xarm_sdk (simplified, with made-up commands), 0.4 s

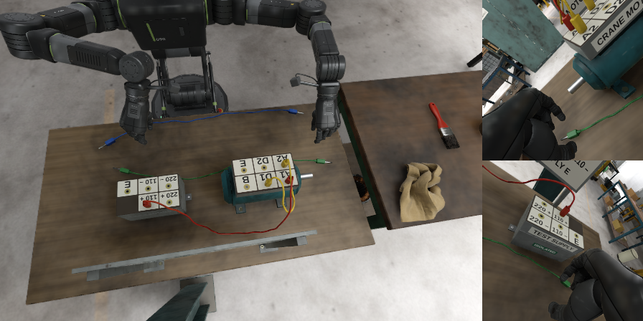R 569 -90 932, -5 -6 -100, 94 -34 -3, 22, tips 15 21 125, 15 73 126, 6 44 74, -10 41 66, -22 39 59. L 630 470 916, 10 7 -99, -99 10 -10, 22, tips 16 -21 124, 15 -73 125, 6 -43 74, -10 -40 66, -22 -39 60. Base. Camera 961 112 1647, -34 11 -93, 15 99 6
right.set_servo_cartesian([568.8, -89.8, 932.1, -178.4, 4.5, 70.3])
right.set_gripper_position(193)
right.move_thumb(15.1, 21.4, 124.6)
right.move_index(14.9, 72.8, 125.7)
right.move_middle(6.2, 43.6, 73.9)
right.move_ring(-10.1, 40.7, 66.2)
right.move_little(-21.6, 39.5, 59.3)
left.set_servo_cartesian([630.1, 469.9, 916.4, -174.5, 4.6, -95.4])
left.set_gripper_position(193)
left.move_thumb(15.5, -21.1, 123.9)
left.move_index(15.3, -72.8, 125.3)
left.move_middle(5.8, -43.0, 74.0)
left.move_ring(-10.2, -40.3, 66.0)
left.move_little(-21.6, -39.4, 59.8)
base.move(0.0, 0.0, 0.0)

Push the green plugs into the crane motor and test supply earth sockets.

right.set_servo_cartesian([598.1, -173.2, 875.1, -178.9, 20.3, 68.7])
right.set_gripper_position(190)
right.move_thumb(15.2, 21.4, 124.6)
right.move_index(14.7, 73.1, 125.0)
right.move_middle(6.0, 43.0, 73.7)
right.move_ring(-10.1, 40.7, 65.8)
right.move_little(-21.4, 39.5, 58.9)
left.set_servo_cartesian([670.0, 498.6, 869.4, -176.9, 19.7, -100.4])
left.set_gripper_position(190)
left.move_thumb(16.1, -20.6, 123.9)
left.move_index(15.2, -73.1, 125.2)
left.move_middle(5.7, -43.2, 74.3)
left.move_ring(-10.3, -40.2, 66.0)
left.move_little(-21.3, -39.5, 59.8)
base.move(0.1, 0.0, 0.0)
